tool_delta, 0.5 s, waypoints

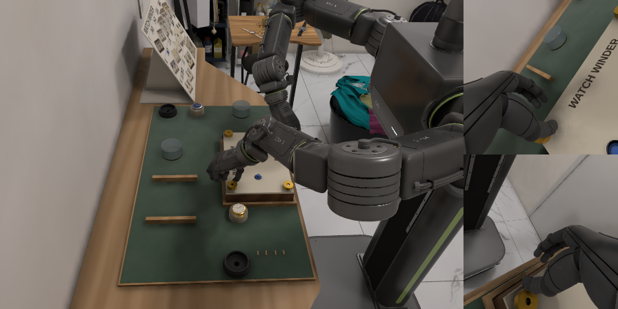R 176 652 798, 0 100 0, 54 0 -84, 32, tips 17 18 104, 20 62 105, 5 62 105, -8 33 55, -18 33 50. L 6 651 634, -1 100 0, 96 1 -30, 29, tips 16 -20 104, 20 -62 105, 5 -62 105, -8 -34 55, -18 -33 50. Base. Camera 1539, 2 67 75, 100 -3 0

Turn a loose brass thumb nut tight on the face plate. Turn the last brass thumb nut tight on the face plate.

R496467501500500500501t493498500i500500500m500500500r500500499l500500500 L470484502499500501506t493506500i500501500m500501500r500501499l500500500 B500500500
